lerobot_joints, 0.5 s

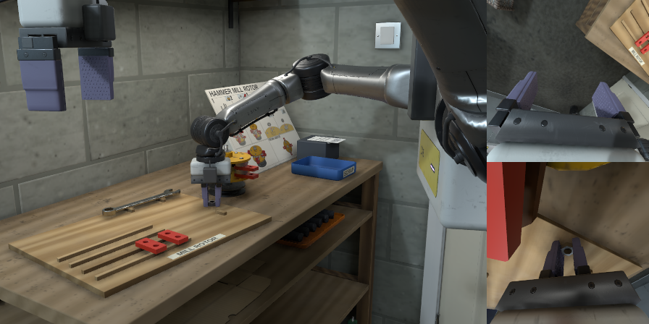R joints 95 47 -115 95 -88 69 -56, 547 -289 26, 0 0 -100, -98 -22 0, 18. L joints -32 138 37 91 129 -85 27, 516 346 352, 0 0 -100, 0 -100 0, 94. Torso joints 424. Base. Camera 214 846 404, 21 -95 -23, -98 -21 -1
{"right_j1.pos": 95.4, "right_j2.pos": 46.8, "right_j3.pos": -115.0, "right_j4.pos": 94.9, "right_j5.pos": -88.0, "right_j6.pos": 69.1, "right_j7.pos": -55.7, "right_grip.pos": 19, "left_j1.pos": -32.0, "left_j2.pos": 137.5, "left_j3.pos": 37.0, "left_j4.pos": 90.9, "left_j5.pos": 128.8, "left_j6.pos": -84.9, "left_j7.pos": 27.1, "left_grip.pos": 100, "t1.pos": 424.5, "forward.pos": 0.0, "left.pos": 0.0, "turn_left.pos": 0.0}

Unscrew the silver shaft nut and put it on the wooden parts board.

{"right_j1.pos": 95.4, "right_j2.pos": 46.8, "right_j3.pos": -115.0, "right_j4.pos": 94.9, "right_j5.pos": -88.1, "right_j6.pos": 69.0, "right_j7.pos": -55.7, "right_grip.pos": 34, "left_j1.pos": -32.0, "left_j2.pos": 137.5, "left_j3.pos": 37.0, "left_j4.pos": 90.9, "left_j5.pos": 128.8, "left_j6.pos": -84.9, "left_j7.pos": 27.1, "left_grip.pos": 100, "t1.pos": 424.3, "forward.pos": 0.0, "left.pos": 0.0, "turn_left.pos": 0.0}
